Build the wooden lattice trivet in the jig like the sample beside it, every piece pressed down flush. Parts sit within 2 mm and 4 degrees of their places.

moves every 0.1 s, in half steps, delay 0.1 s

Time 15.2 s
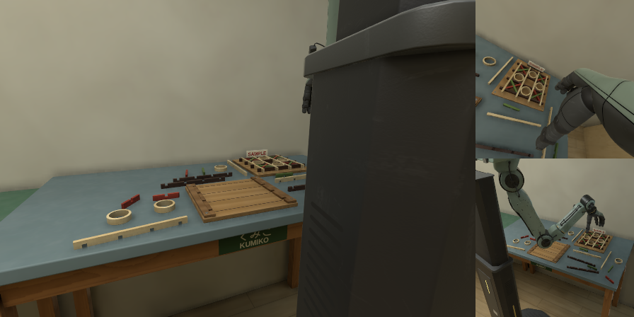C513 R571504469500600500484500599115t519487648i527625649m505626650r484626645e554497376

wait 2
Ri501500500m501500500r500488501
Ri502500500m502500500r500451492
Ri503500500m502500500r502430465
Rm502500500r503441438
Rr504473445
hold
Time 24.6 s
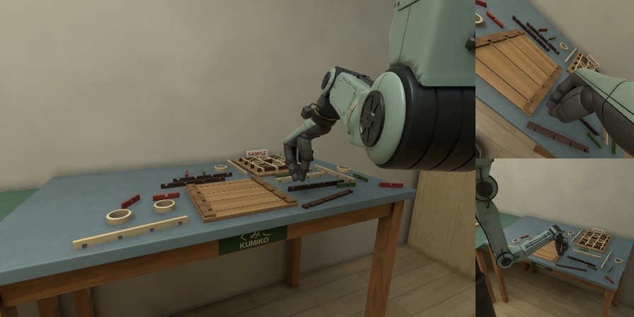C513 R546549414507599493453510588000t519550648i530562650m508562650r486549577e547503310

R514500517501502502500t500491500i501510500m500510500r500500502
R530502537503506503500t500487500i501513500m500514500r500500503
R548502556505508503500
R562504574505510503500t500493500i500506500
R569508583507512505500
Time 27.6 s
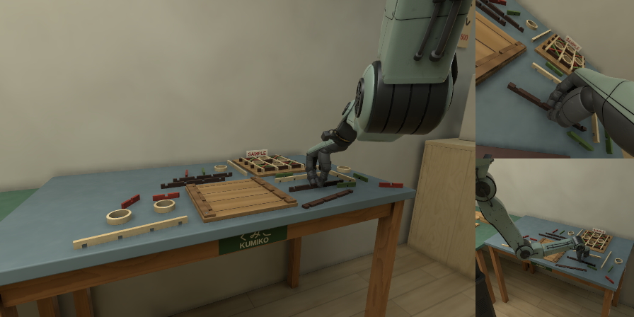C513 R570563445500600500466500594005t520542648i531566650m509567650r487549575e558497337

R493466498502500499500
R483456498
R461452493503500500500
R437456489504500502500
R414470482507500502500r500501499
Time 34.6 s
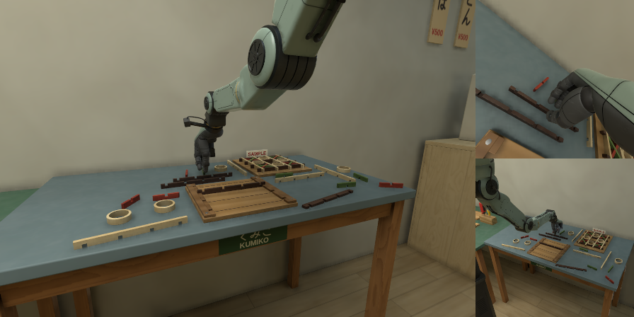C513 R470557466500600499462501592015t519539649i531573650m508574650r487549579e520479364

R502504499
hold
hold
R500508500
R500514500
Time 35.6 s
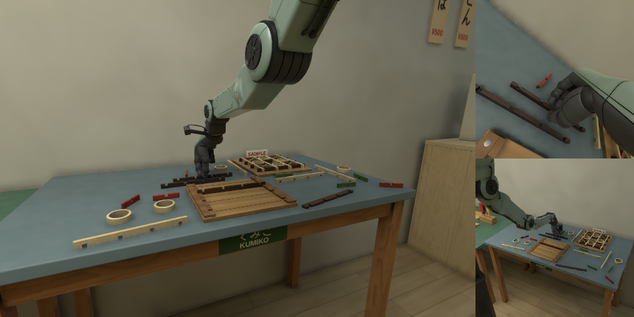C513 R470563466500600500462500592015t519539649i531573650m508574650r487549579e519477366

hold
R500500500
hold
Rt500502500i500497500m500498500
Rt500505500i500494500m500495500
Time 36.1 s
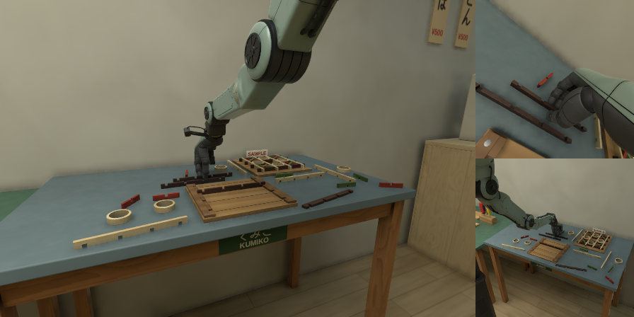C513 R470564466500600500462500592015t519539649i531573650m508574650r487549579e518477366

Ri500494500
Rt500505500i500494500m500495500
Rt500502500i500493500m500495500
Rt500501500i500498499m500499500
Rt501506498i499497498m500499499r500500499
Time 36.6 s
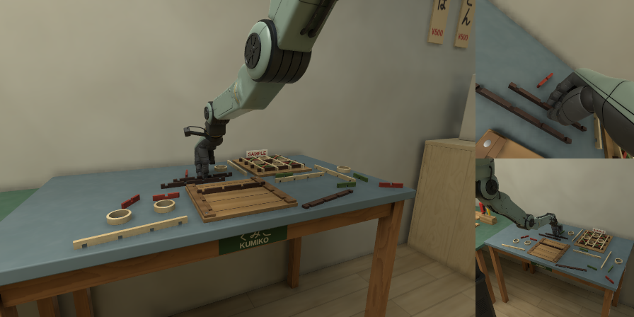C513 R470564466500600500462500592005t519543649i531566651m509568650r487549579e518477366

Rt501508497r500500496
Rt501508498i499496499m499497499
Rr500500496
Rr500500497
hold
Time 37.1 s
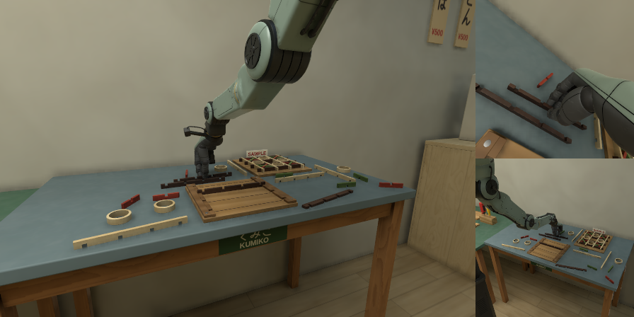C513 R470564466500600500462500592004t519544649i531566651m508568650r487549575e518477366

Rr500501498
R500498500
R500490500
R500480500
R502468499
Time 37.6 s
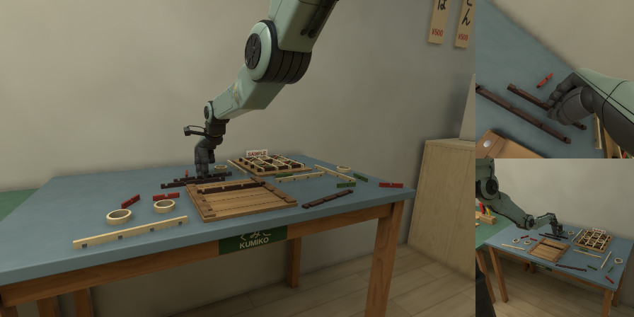C513 R470563466500600500462500592004t519544649i531566651m508568650r487550572e519477366

R503458497
R511456491504502502500
R519462479507502502500
R534478462510502502500
R545488451513504503500
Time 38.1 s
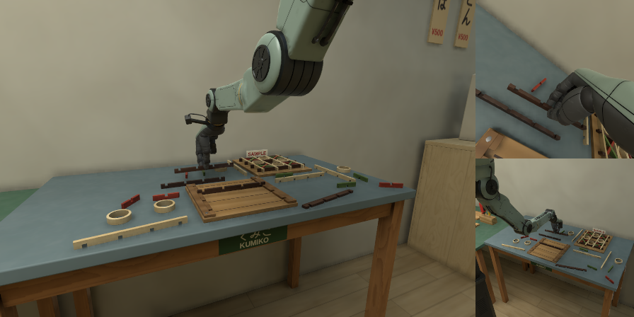C513 R472552464499600503463497593004t519544649i531566651m508568650r487550572e522484358

R553498442514506504500
R560504437517506505500
R563510434518506503500
R551516446515506503500
R536522461511504504500
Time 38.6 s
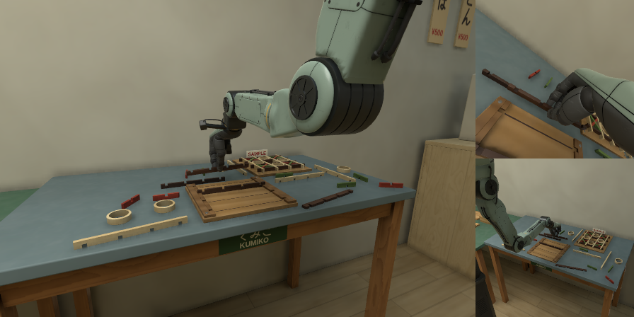C513 R487551449496598518468482593004t519544649i531566651m508568650r487550572e535498333

R519522479
R508518494
R502510499
hold
hold
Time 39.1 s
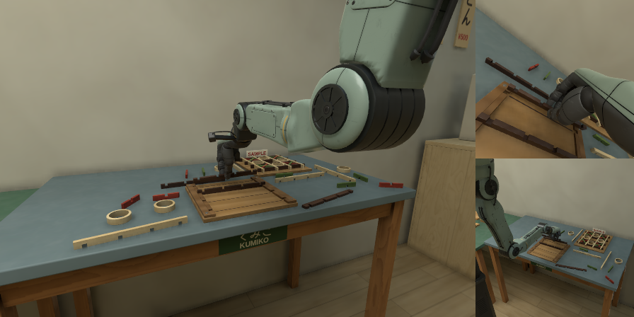C513 R492556444494597522470477592004t519544649i531566651m508568650r487550572e539501324

R500500500
hold
R500506500503502500500
R500512500
R500514497
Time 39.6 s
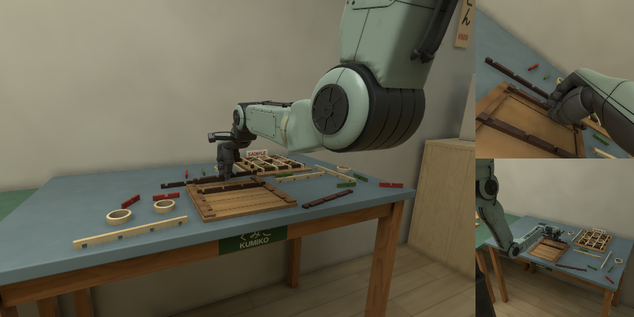C513 R492556444494597523470476592004t519544649i531566651m508568650r487550572e539501324

R500510500
R497506500
R494504499501500502500
R496504498499500506500m500496498r500501499
R500504497498500507500
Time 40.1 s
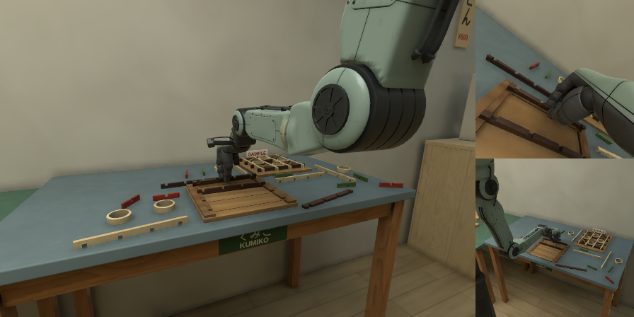C513 R491559444494597524470475592004t519544649i531566651m508568650r487550572e539501324

R502502496
R502504496497498500500
R500504497493498498500
R500502500488500494500
R500502503482500494500
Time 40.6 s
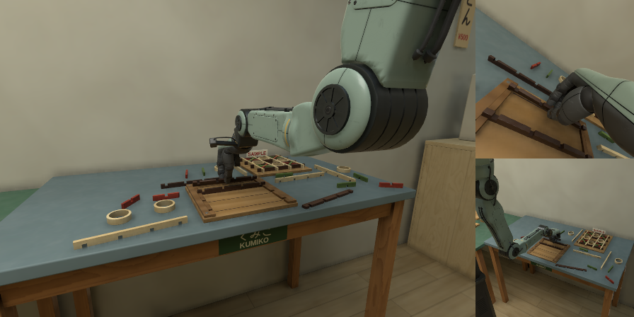C513 R492559443491597521470477593004t518544649i531566651m508568650r487551571e539501324

R499502508481500492500
R499506508481500492500
R496504508485500494500
R498502504492500496500
R500502500496500498500
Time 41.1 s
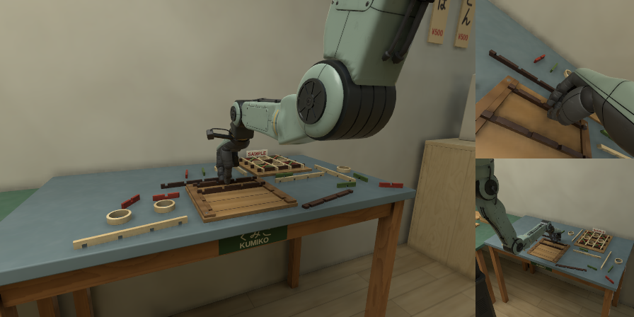C513 R491561444498600505469494595004t519544649i531566651m508568650r487551571e536498333

hold
hold
R500502500t502505499i499497499m500497499
Rt501502500i500499500m500499500
Rt500499500i500501500m500501500
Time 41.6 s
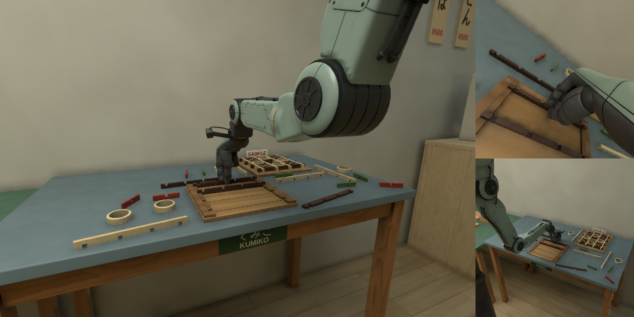C513 R491561444499600503469496595004t519544649i531566651m508568650r487551571e535498334

hold
R500500500t500499500i500501500m500501500
Rt500499500i500501500m500501500
R500496500t500497500i500503500m500503500
Rt500494500i500508500m500506500r500499502
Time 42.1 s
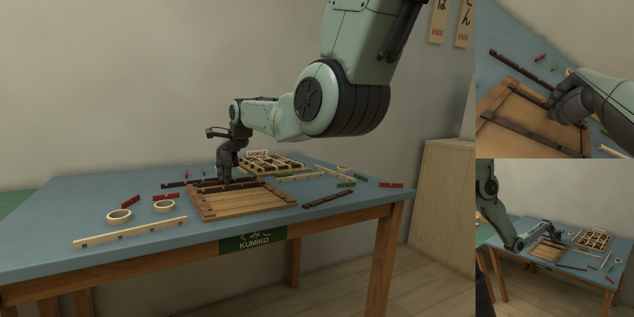C513 R491561444499600503469497595008t519542649i531568651m508569650r487551571e535498334

Rt501496500r500498505
Rt501498499i500505499r500499506
Ri499501499r500499505
Rt500501500m500499500r500500503
R500492500t500499500i500501500m500501499r500499502
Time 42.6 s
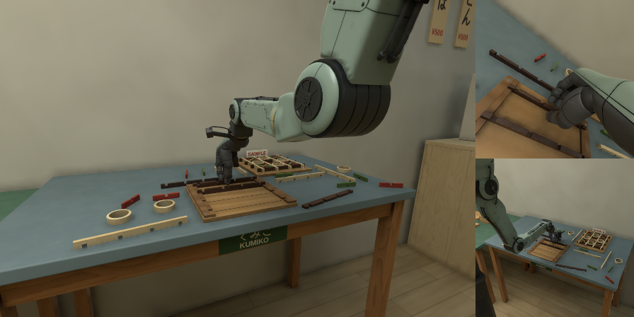C513 R491560444499600503469496595018t519537649i531575650m508575650r487549577e535498334

R500482500
R500472500r500500501
R498466501t500499500
R488466504
R472472507500498500500
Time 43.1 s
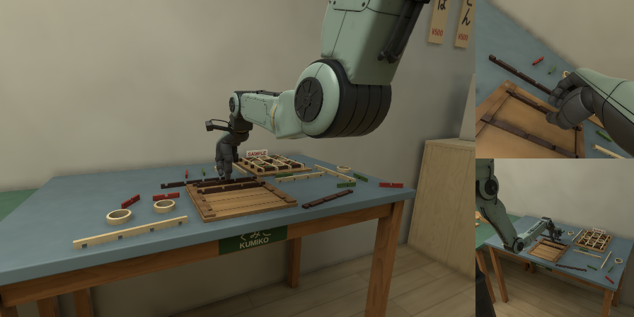C513 R491555444499600504470496595020t519536649i531576650m508576649r487548580e535498334

R446484515497494500500
R422496521496492498500
R408506526496492498500
R408516526497492500500
R428524519500494500500
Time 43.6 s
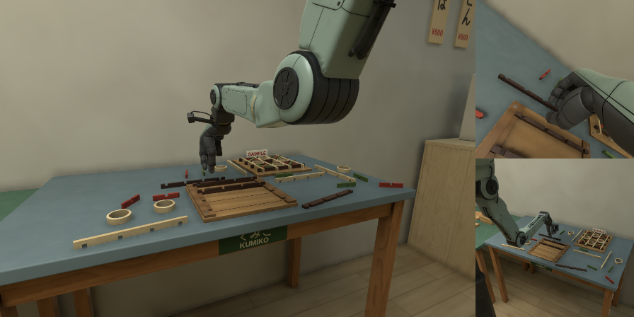C513 R475552448500600501465499594021t519536649i531576650m508576649r487548580e527493344

R453528512500496500500
R477526506
R494518502
R500510500
hold
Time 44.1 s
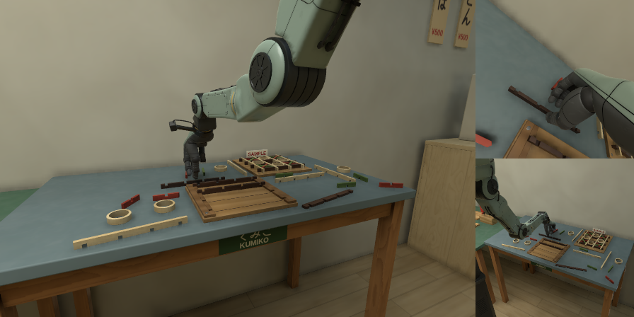C513 R463558451500600500461500592021t519536649i531576650m508576649r487548580e520488351

hold
hold
R500512500500498500500t500504500i500497500m500497500
R500524500t500505500i500495500m500496500
R501524502t500505500i500495500m500496500
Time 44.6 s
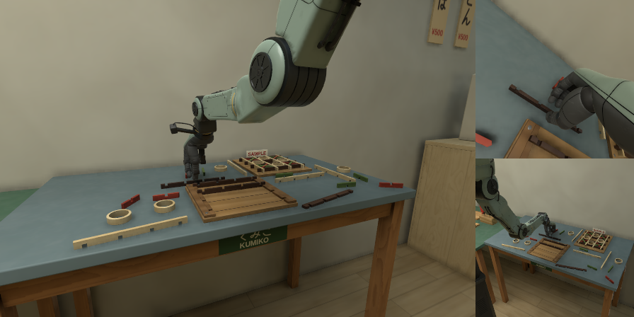C513 R463560451500600500461500592017t519538649i531574650m508575649r487548580e520488351

R501518502t500505500i500495500m500496500
Rt500504500i500495500m500496500
Rt500504500i500495500m500496500
Rt500502500i500494500m500496500
Ri499499499m499500500
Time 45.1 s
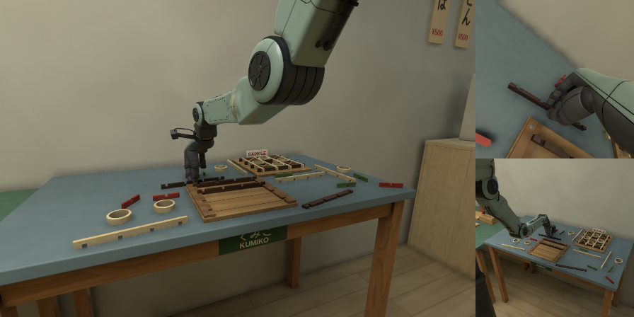C513 R463563452500600500461500592006t519543649i531567650m508569650r487548580e520487352

Rt501506498i499498499m500499499r500500498
Ri499499499r500500496
Rt501507498i500497499m500497499
Ri499496499r500500496
Rr500500497
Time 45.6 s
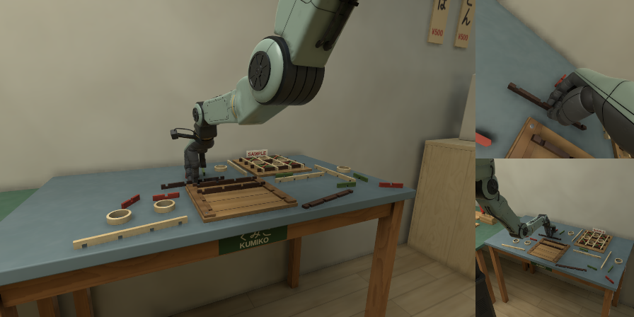C513 R463564452500600500461500592004t519545649i531567650m508569650r487549576e520487352

R500490500r500501497
R500478497
R505466493
R513458487503502500500r500501498
R528456475506502501500
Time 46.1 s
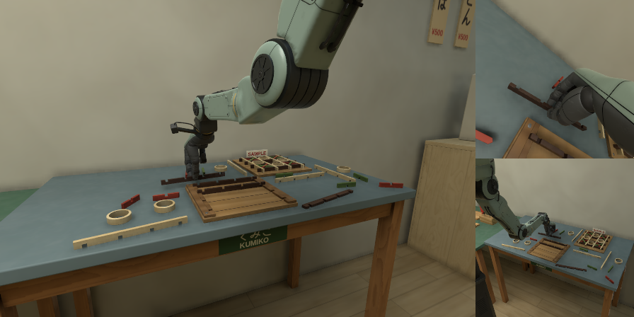C513 R464558451500600501461499592004t519544649i531567650m508569650r487550572e521488350

R543462458507502502500
R559472445508502504500
R571484432511504504500
R579494426513504503500
R583500421513504503500
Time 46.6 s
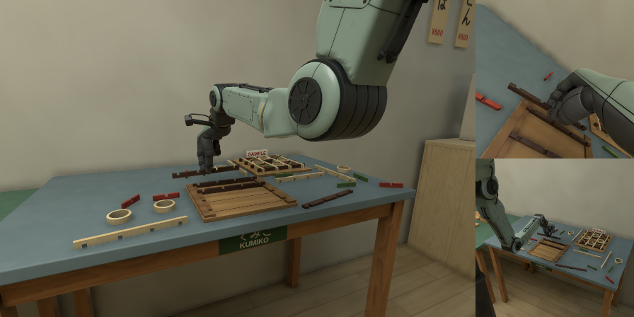C513 R479550437497599510464490593004t519544649i531567650m508569650r487550571e532498331

R584502420514504504500
R584508420514506504500
R578514427513506503500
R557522444510504500500
R536526466506502501500
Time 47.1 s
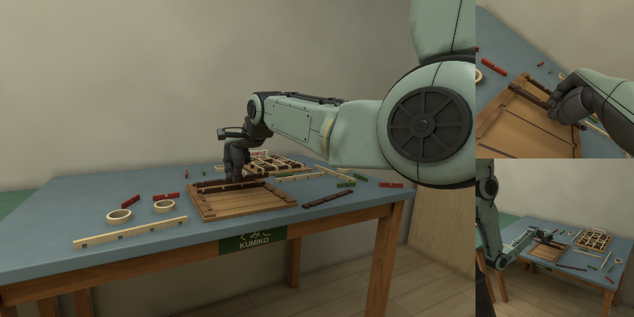C513 R501551417494597523468476592004t519544649i531567650m508568650r487550571e548503300

R519524485503500500500
R506520495
hold
hold
R500500500
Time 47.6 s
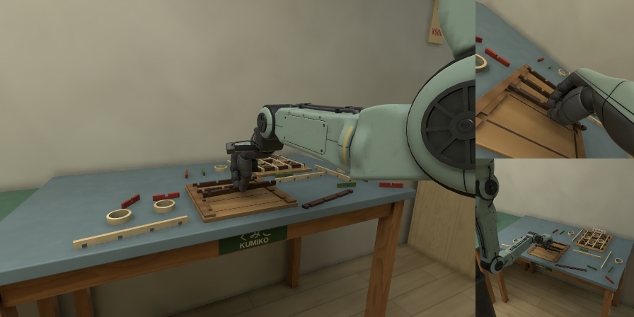C513 R504556414494597525468474591004t519544649i531567650m508568650r487550571e550503293

R500504500
R500510500501500502500
R500512500
R500512500
R496508498501498502500
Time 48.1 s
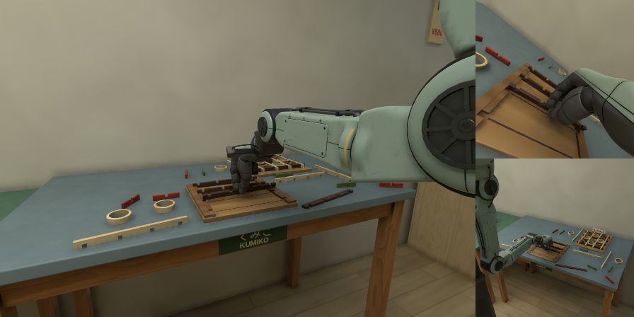C513 R504558414493596525469474591004t519544649i531567650m508568650r487550571e550503293

R495504497t500505499i500497499
R497504497498500504500
R500504500497500505500
R502502499498500504500
R502504496498500501500
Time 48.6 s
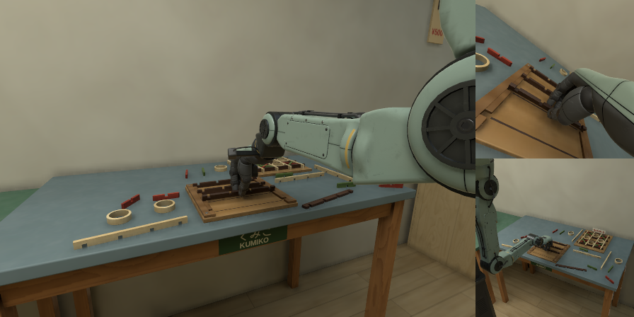C513 R503559414490596525469474591004t518544649i531567650m508568650r487550571e550503293

R502504496493500498500
R502504499488500494500
R499502506484500493500
R499502508481500492500
R498504510481500492500
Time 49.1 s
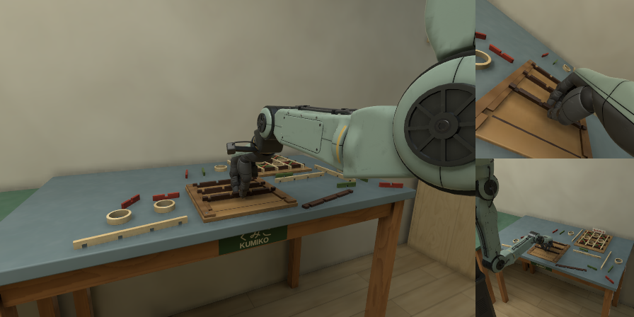C513 R504560414494599515468484593004t518544649i531567650m508568650r487550571e549503296

R498504507482500494500
R498502504
hold
hold
R500502500t501504499m500498499
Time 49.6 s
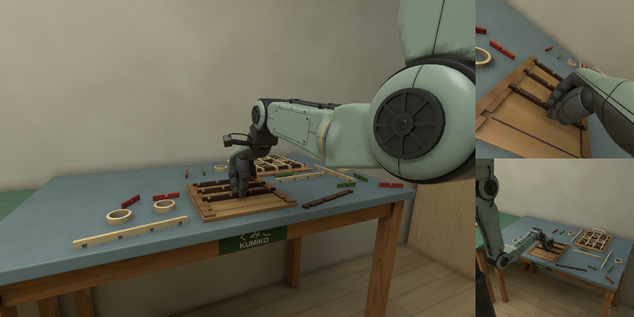C513 R504561414497600505468494594004t519544649i531567650m508568650r487550571e546503303

Rt500501500i500499500m500499500
Rt500499500i500501500m500501500
R500500500
Rt500499500i500501500m500501500
R500498500t500499500i500501500m500501500
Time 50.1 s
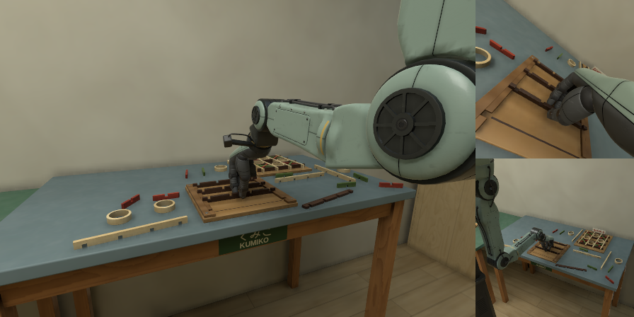C513 R504561414497600505468494594007t518543649i531568650m508569650r487550571e546503303

Rt500497500i500503500m500503500
Rt501494500i500507500m500506500r500499503
Rt501495500m500505500r500499505
Rt501498500m500502500r500499506
R500498500i500501500r500499505
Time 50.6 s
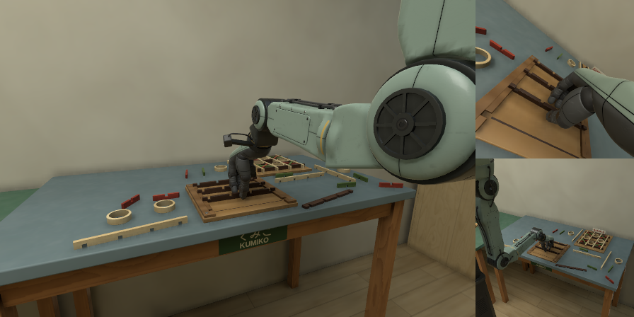C513 R504561414497600505468494594019t519537649i531575650m508575650r487549575e547503303

R500490500r500499504
R500478500
R500460500
R500448500
R500464500
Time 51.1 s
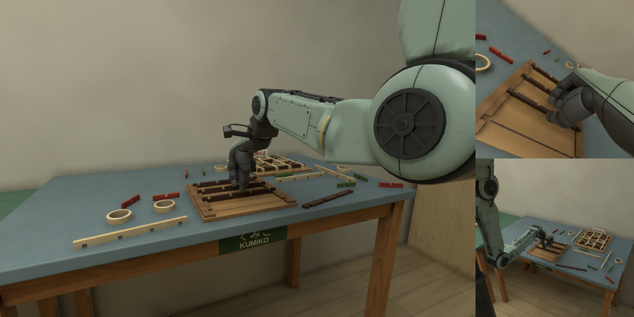C513 R504554414497600506468494594018t519538649i531575650m508575650r487548579e547503303

R500488500
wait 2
Rt500498500i499502500
Rt500488502i498515503m499491493
Rt500471503i498532503m498478472
Rt500460500i491541499m499478452
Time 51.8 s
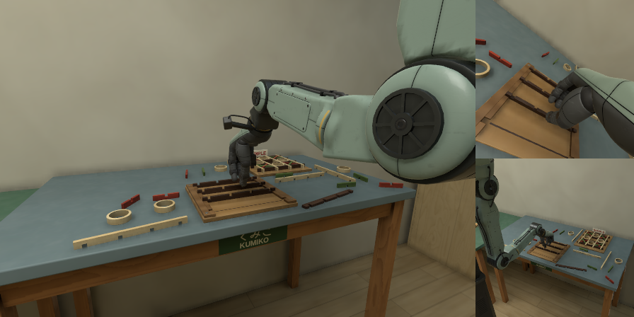C513 R504551414497600505468494594022t519534650i530580651m508572648r487548579e546503303

Rt501462496i492533495m500490454
Ri493518495m501499474
Rt500489497i496508497m501500491
Ri498504498m501500495
hold
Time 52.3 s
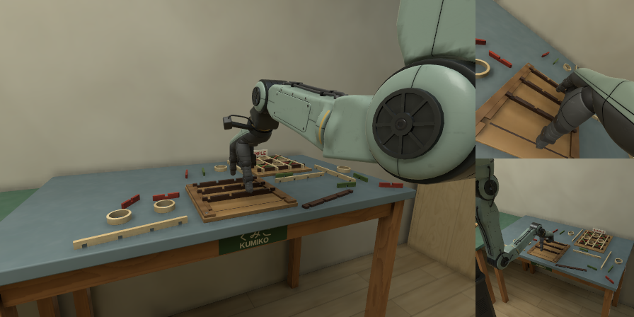C513 R504551414497600505468494594080t520488648i521622649m507552594r487548579e546503303

R500498500t500503501i500496501
R500496500t500507501i500494500
R500494500t500510501i500493500
R501492502t500510500i500493499
R504494502t499510500i499492499
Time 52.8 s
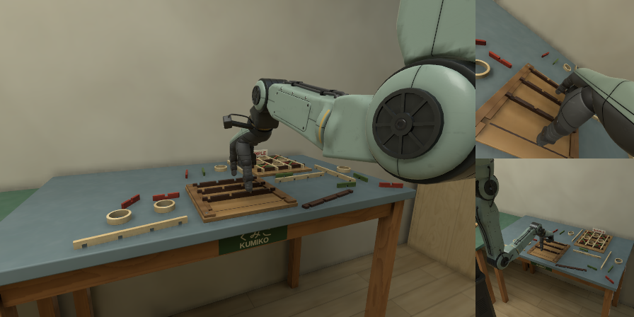C513 R504550414497600505468494594069t520494649i520613651m508552590r487548579e546503303

R508496501t499510500i499491500
R518498501500498500500t500510500i500490495
R531500501499496498500t501510496i501490490
R544500501499494498500t501511489i502490485
R551500503500494500500t501510484i502491485
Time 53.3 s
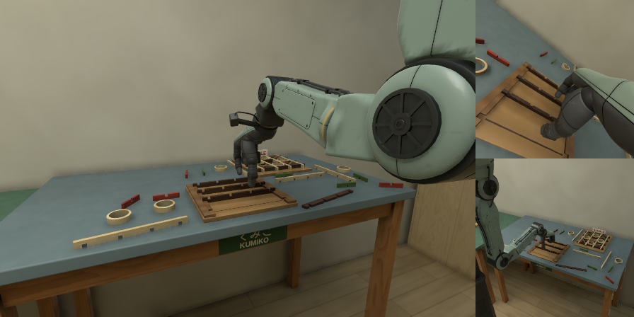C513 R508549415498600505466494594045t520510648i520597645m508552590r487548579e546503303

R554500503500494500500t502508485i502491491
R554500503499494498500t501507490i501491496
R554500503499494498500t501509495
R554500503497494500500t500510499i500495500
R555500505499494498500t500499500i500499499m500500499
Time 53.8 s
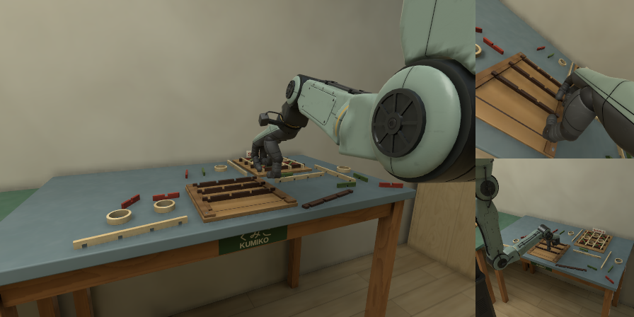C513 R522549416497600505460495592023t522525629i523583631m508552590r487548579e546503302

R555500505497494497500t500494500i500499500
R554500503497496497500t500497500i500499500
R554500503499496498500t500504500
R554500503499494498500t500505500
R554500503499494498500t500505499
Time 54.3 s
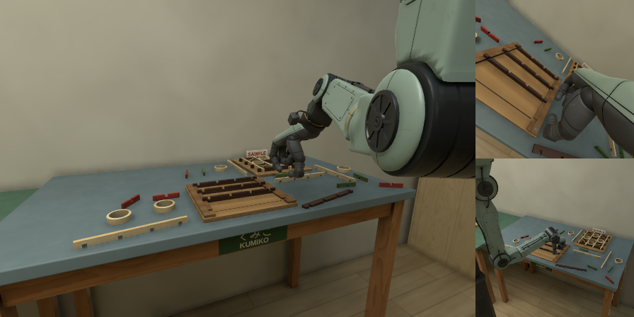C513 R537549417498600503456497590021t522527629i523580630m508552589r487548579e546503305

R555500502499494498500t500500499i500499499
R555500502499494498500t501502499i501497499m500500498r500501498
R554500503499494498500t500502500i500500501m500501500r500500501
R554500503496494498500t500501500i500499500r500500501
R554502503497494497500t500501500i500501500
